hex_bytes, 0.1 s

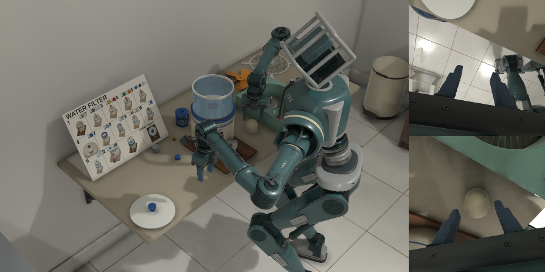R 226 1511 1918, 0 100 0, 100 0 -8, 62. L 10 1372 1414, -1 100 1, 57 0 82, 50. Base. Camera 2297, 0 64 76, 100 0 0

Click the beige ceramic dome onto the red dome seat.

7FC80288380080080070A8008008008008008008C1800800800
